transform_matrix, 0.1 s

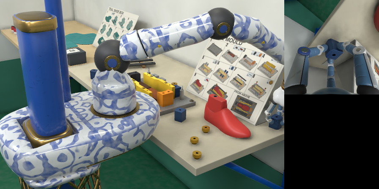R 645 -182 855, 9 25 -97, -21 95 22, 31, tips 0 -20 145, 23 11 146, -24 9 146. Base. Camera -402 -961 1487, 47 79 -40, 86 -51 -1
matrix: -0.973 -0.213 0.087 0.645 -0.186 0.951 0.246 -0.182 -0.135 0.223 -0.965 0.855; gripper: 0.031; thumb: 0.000 -0.020 0.145; index: 0.023 0.011 0.146; middle: -0.024 0.009 0.146
base: 0.000 0.000 0.000

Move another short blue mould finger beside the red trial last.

matrix: -0.973 -0.214 0.089 0.640 -0.186 0.951 0.246 -0.185 -0.137 0.223 -0.965 0.869; gripper: 0.016; thumb: 0.000 -0.009 0.140; index: -0.001 0.001 0.133; middle: 0.002 0.001 0.134
